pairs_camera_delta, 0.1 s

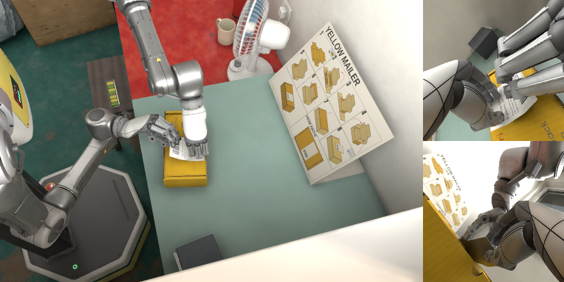R -116 2 1048, 78 59 21, 55 -50 -67, 17, tips 16 34 134, 25 67 136, 6 67 136, -12 68 131. L -51 16 1069, 6 45 89, -15 -88 45, 24, tips 15 -30 134, 25 -70 135, 7 -71 135, -11 -72 131. Base. Camera 1823, 4 -46 -89

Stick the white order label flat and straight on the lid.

R: position x=+0 y=+0 z=+0 rotation rx=+0.0 ry=-1.3 rz=+0.7 grip=-2 thumb thumb_x=+0 thumb_y=+2 thumb_z=-1 index index_x=+0 index_y=+0 index_z=+0 middle middle_x=-1 middle_y=-1 middle_z=+0 ring ring_x=+0 ring_y=+1 ring_z=+0 | L: position x=-1 y=+2 z=+6 rotation rx=+0.4 ry=-0.1 rz=-0.1 grip=+2 thumb thumb_x=+0 thumb_y=+0 thumb_z=+0 index index_x=+1 index_y=-5 index_z=+2 | base forward=+0 left=+0 turn_left=+0.0
